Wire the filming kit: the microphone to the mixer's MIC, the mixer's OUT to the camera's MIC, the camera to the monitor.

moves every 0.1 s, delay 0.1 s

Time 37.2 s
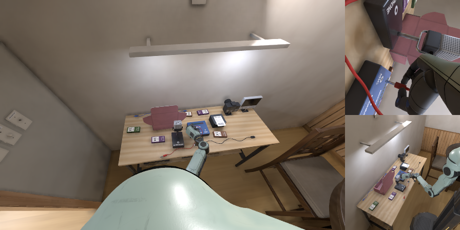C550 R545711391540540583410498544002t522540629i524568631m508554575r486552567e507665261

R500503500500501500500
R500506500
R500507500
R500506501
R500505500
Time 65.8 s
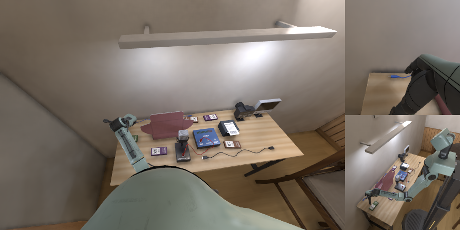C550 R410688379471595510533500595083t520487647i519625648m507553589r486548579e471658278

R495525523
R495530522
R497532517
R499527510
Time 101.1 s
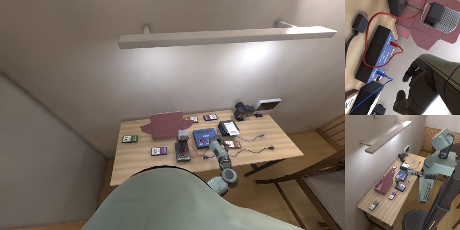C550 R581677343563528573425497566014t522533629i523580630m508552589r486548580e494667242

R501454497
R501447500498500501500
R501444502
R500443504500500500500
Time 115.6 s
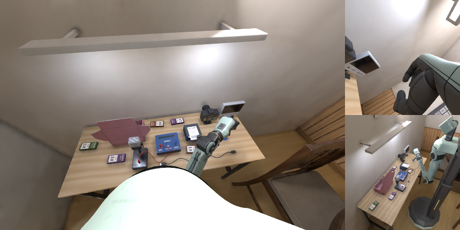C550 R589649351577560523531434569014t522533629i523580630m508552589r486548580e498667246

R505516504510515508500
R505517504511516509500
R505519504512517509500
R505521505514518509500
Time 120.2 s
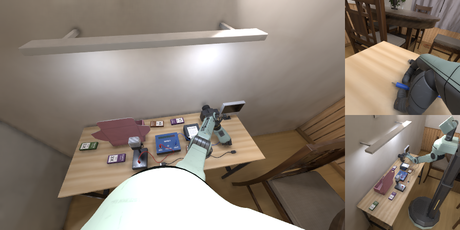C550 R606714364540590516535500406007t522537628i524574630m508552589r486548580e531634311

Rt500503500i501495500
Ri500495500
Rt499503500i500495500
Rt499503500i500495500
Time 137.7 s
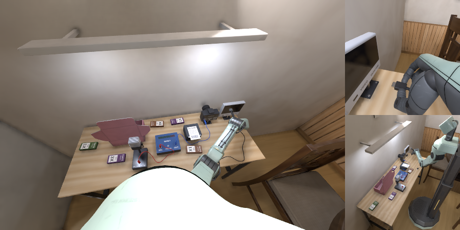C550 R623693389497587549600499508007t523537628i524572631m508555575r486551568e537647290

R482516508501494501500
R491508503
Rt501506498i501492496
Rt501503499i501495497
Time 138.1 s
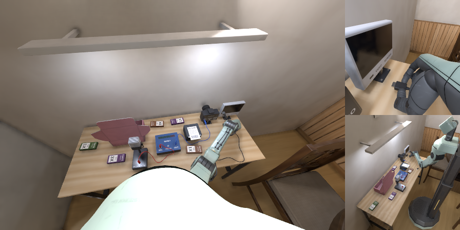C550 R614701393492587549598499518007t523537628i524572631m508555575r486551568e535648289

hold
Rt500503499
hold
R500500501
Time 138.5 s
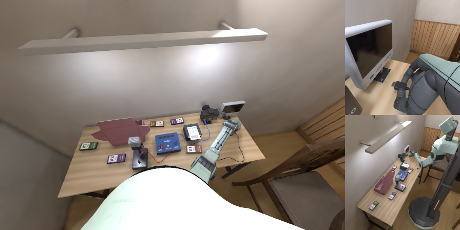C550 R614701393491587549598499518007t523537628i524572631m508555575r486551568e535648289

R499500506
R498499512499500500500
R496499520499501500500
R495498525499502500500
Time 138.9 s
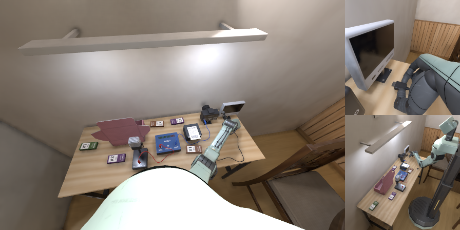C550 R614701395491587549598500518008t523537629i525572631m508555575r486551568e536647292

R496499521t500504499i500494497
R497499515500501500500
R499499507
R500499502
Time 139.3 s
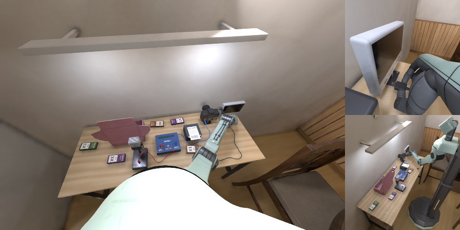C550 R612700404492587548599500516008t523536629i524572631m508555575r486551568e537641299

hold
hold
R499499504
R499499508
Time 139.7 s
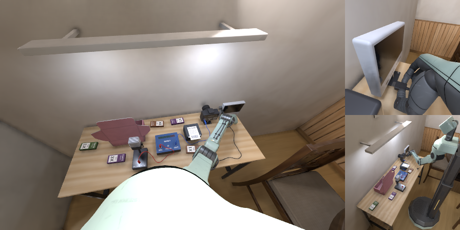C550 R612700405492587548599500516008t523536629i524572631m508555575r486551568e537640300

R499499509
R498500507500499499500
R499499506
R499500505
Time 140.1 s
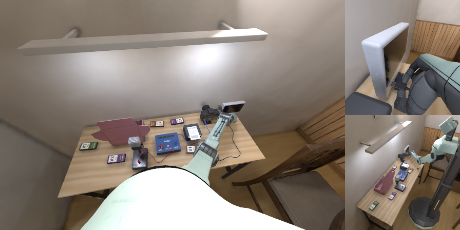C550 R611700408493587548599499516008t523536629i524572631m508555575r486551568e538638302

R499499505
R499500504i501494497
R498500504t501505498i501493497
Rt502506498i502492496
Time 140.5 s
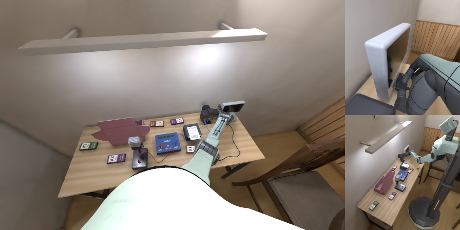C550 R611700410493587548599499516008t522537628i524572631m508555575r486551568e538636304

Rt502507498i502491496
Rt502508497i502490495
Rt502512495i502487493m500499501
Rt504520491i504480488m500499502r500500501
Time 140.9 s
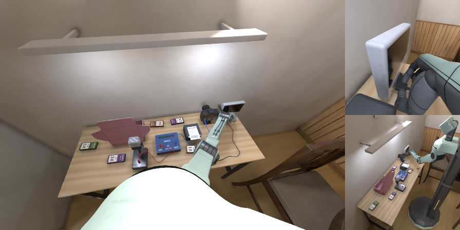C550 R611700410493587548599499516007t522537628i524572631m508555575r486551568e538637304

Rt504525487i505476484m500499501
hold
Rt505526487i506475484r500500499
R498500506500501500500m500501499
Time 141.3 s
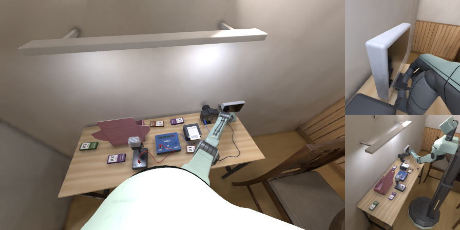C550 R611700410493587548599499516006t522537628i524572631m508553577r486551568e538637304

R496499508500503500500
R495499511500503500500
R495499513500503500500
R494499514500503500500t505525486
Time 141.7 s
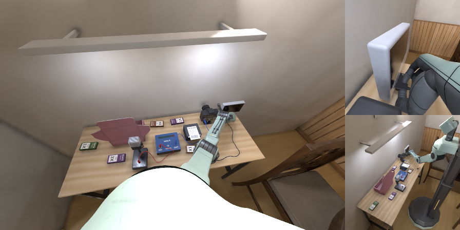C550 R611700412494587549599500512006t520538628i524572631m508554576r486551567e538635306

R494499513500503500500
hold
hold
R496499508500500499500
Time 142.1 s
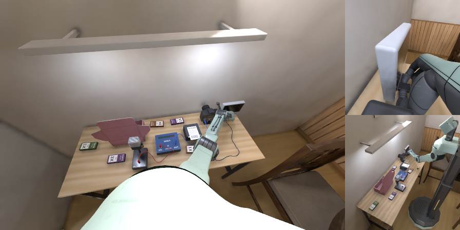C550 R610700414496587549600500509006t519538628i524573631m508554576r486551567e537633309

R495498510500501499500
R495498510
hold
hold
R497499505t503513495i503486493
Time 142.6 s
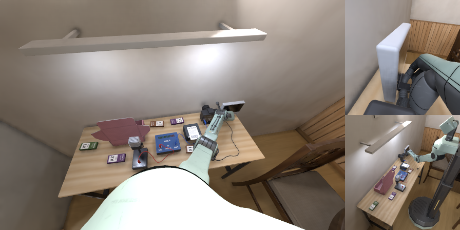C550 R610700414497587549600499507006t519538628i524573631m508554576r486551567e537632310

R499500500t500499500i500499500
R499500500i500501500
hold
R500500500t500499500
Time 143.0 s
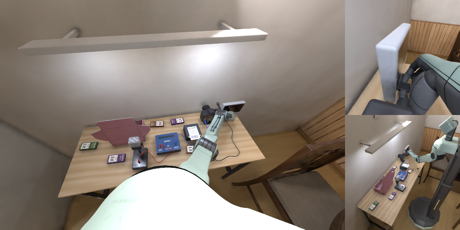C550 R610700413497587549600499508007t519538628i524574632m508554576r486551567e537634308

R500500499t501498500i500500499
R500500499t501494501i500505499m500500501r500500501
R500500499t502490502i499510499m500499506r500498506
R502497496t503491502i499509499m500500507r500499506
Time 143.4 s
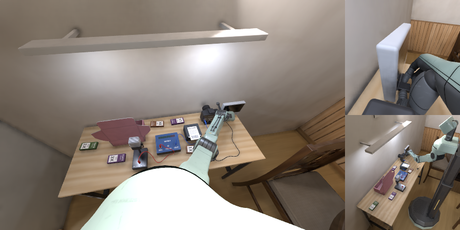C550 R611700413497587549600499508011t519535628i523576631m508554576r486551567e537634308

R503495492t502496500i499504499m500500507r500499506
R504491487t502501499m500500507r500499506
R505490483t501503499i500499500m500499506r500499506
R508489480r500499504
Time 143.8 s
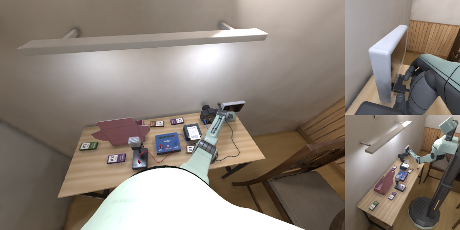C550 R612698410497587549600499508022t522527629i523584630m508554585r487549575e537637304

R511490475m500499502
R515490467
R517489462
R517489462
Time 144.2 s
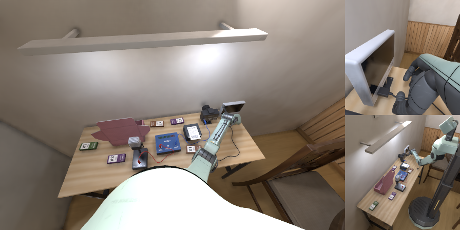C550 R617693398497587549600499508019t522530628i523583630m508553589r487548579e536644295

R515490465
R511493475
R507496485
R503498493
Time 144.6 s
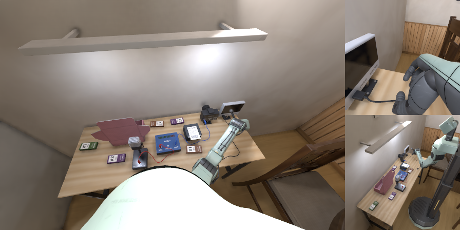C550 R623689384497587549600499508019t522530628i523583630m508552589r487548579e537649287

R502500497
hold
hold
hold
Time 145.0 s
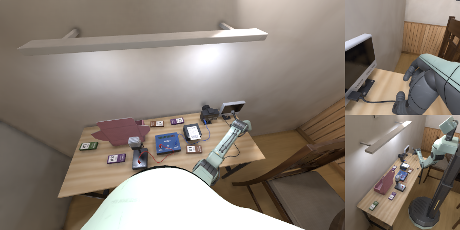C550 R624689382497587549600499508019t522530628i523583630m508552589r487548579e537649286

R498500497500498500500t500499500i500501500
R495501493499495500500
R491502487499491500500
R487503482499487500500
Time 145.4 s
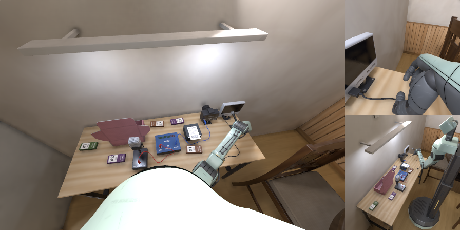C550 R623689380495588548599499513020t522529628i523584630m508552589r487548579e536650284

R483504477498482499500
R480505473498479499500
R479506470498478500500
R478506470498477500500
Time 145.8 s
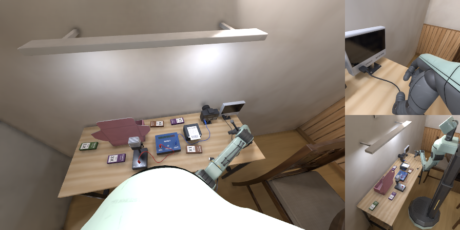C550 R615691369483589543592498539020t522529628i523584630m508552589r487548579e533655275

R476506469498475499500
R475506467498474499500
R474507465498473499500
R474507464498472500500
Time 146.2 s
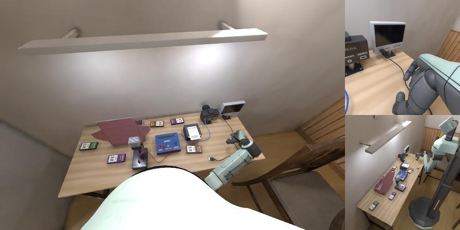C550 R604694354472591531571498570020t522529628i523584630m508552589r487548579e531659267

R473508464498472500500
R473507465498472500500
R473507465498472500500
R473507465499472500500
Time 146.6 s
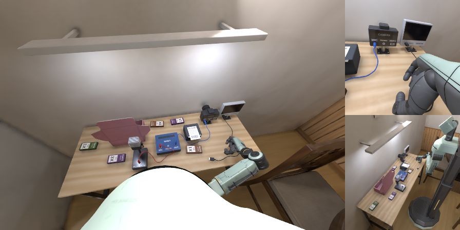C550 R592697338464592516537499593020t522529628i523584630m508552589r487548579e530660261

R476507468499475500500
R480506474498478500500
R485504481498484500500
R491502489499490500500
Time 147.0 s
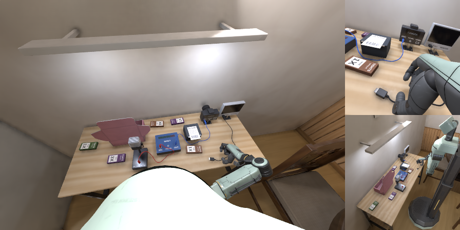C550 R582699325463593502503499600020t522529628i523584630m508552589r487548579e530661259

R496501495499495501500
hold
hold
hold
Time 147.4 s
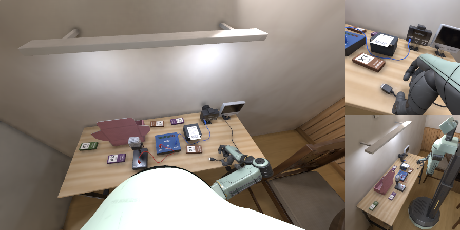C550 R581700322462593499496500600020t522529628i523584630m508552589r487548579e530660258

R496504500500502500500
R492509500500504500500
R485515500500507500500
R481520501500510500500
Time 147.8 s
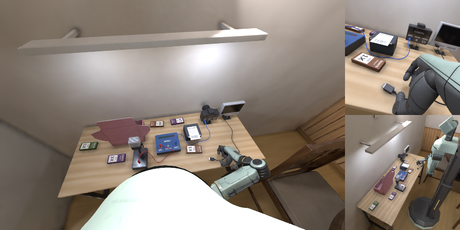C550 R578702322462593500500500600020t522529628i523584630m508552589r487548579e528661257

R482522501500509499500
R486520500500505499500
R492516500500503500500
R497511500
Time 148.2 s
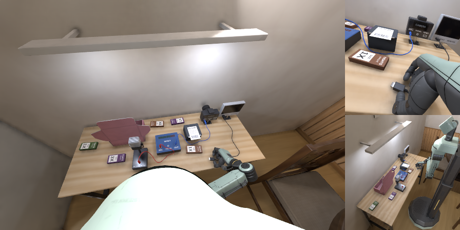C550 R572711323463593504511500599020t522529628i523584630m508552589r487548579e517665253

R499506500500500500500
hold
hold
Rt500501500i500499500
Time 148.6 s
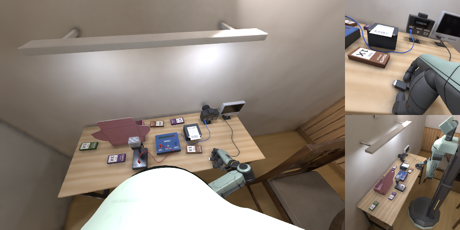C550 R571714323463593504512500599020t522529628i523584630m508552589r487548579e516665253

R500501501t500505500i500495500
R500501501500499500500
Ri501495500
R500501500i501495500
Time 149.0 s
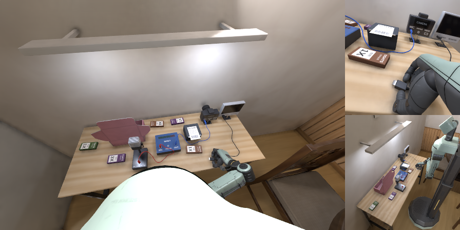C550 R571714323463593504511500599014t523533628i523580630m508552589r487548579e516665253

hold
Rt499502500i500495500
Rt499503500i500495500
hold
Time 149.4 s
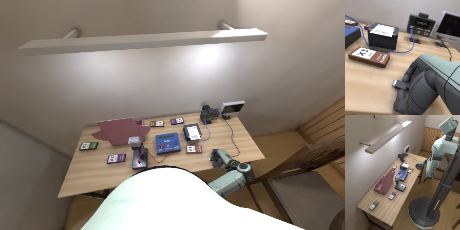C550 R571714323463593504511500599010t523535628i524575630m508552589r487548579e516665253

R500501501t500500501i500500501
Rt500502499i500497498m500500499r500500499
Rt500506497i501493496m500500496r500500497
Rt501509496i502491495r500500496
Rt500506498i501493497m500500496
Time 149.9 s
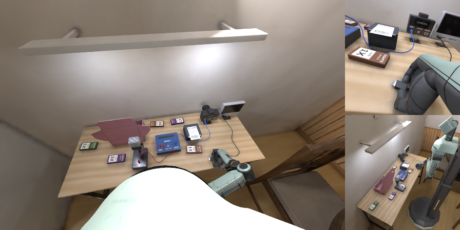C550 R571714323463593504511500599006t523537628i524572630m508552587r487548577e516665253

Rt500504499i501495498m500500496r500500497
Rt500503500i501495499m500500496r500500497
R500500500t500505499i501494498m500500496r500500497
R500494500t500504499i501495498m500500496r500501497
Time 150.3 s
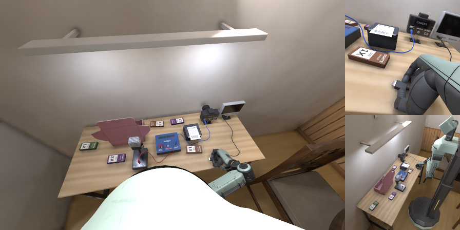C550 R571714323463593504511500599006t523537628i524572630m508553582r487548573e517665253

R500488500500501500500t500505498i501494497r500501497
R502482504500506500500t500503499i500495498m500500497r500501497
R505480509500512500500m500501497r500501497
R510480519499518500500t500504499i501495498r500501498
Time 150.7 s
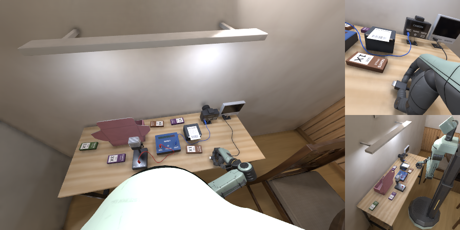C550 R572708324463593506517500599006t522537628i524572631m508553577r487550569e516665253

R514483529499523500500t500505498i501494497m500501499r500502499
R518486536499525500500t501506498i502493497
R520489538499525500500t501507497i502492496r500501499
R520490539499525500500t501508497i501491496
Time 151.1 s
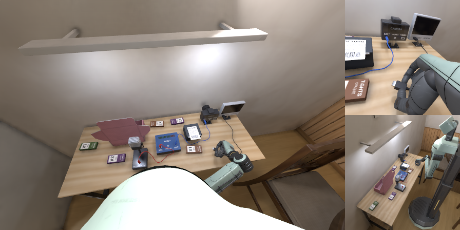C550 R578701338466593516549503587007t522537628i524572631m508554576r487552568e515665254

R519491539499524500500t501509496i501490495
R518492538500523500500
R517493537500523499500
R516494536500523499500
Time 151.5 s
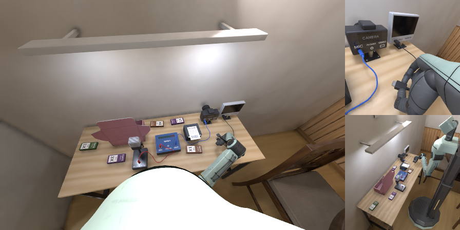C550 R587698355473593526576505564007t522537628i524572631m508554576r487552567e518663261

R514495535500522499500
R510498534500521498500
R507500533500520497500
R503503528500517497500
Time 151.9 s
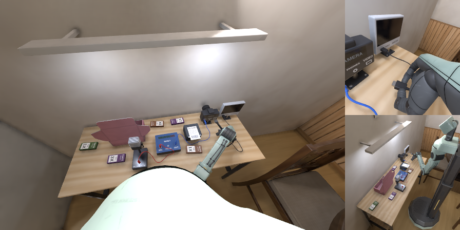C550 R592696370483593532593504537007t522537628i524572631m508554576r487552567e521661271

R499505522501513497500
R497506515501509498500
R497505508500506498500
R498502504t501506498i501493496
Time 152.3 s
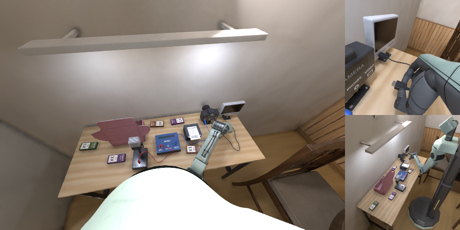C550 R592698379492593535598501519007t522537628i524572631m508554576r487552567e520658278

Rt501503499i501495497
hold
hold
R499499505500501500500t500503499i501495498
